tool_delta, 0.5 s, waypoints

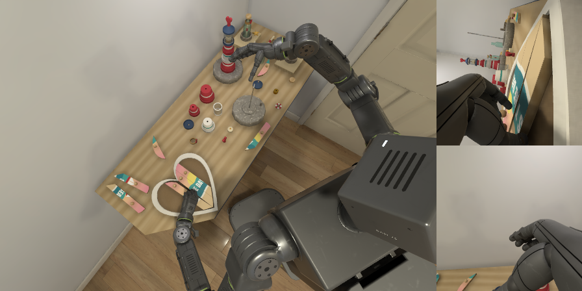R 60 524 464, -64 62 -45, -62 -7 78, 81, tips 13 -10 103, 18 89 104, 3 90 105, -11 90 102, -24 88 86. L -165 930 98, -38 74 55, -57 28 -77, 24, tips 13 -14 104, 12 -65 105, 5 -36 62, -8 -34 55, -18 -33 49. Base. Camera 1792, -3 94 35, 100 3 0

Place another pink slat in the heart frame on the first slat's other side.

R500500500 L499496500500500500499t499500500i500500500m500500499r500500499l501500501 B500500500
